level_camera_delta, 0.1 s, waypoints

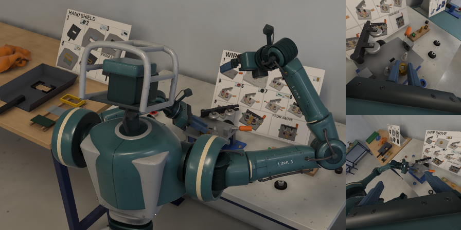R 156 783 1399, -45 58 68, 89 25 38, 110. L 47 1149 1617, 78 63 2, 2 1 -100, 21. Base. Camera 1268, -3 56 83, 100 6 0

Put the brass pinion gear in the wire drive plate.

R500501500 L500501500500500500479 B499500500
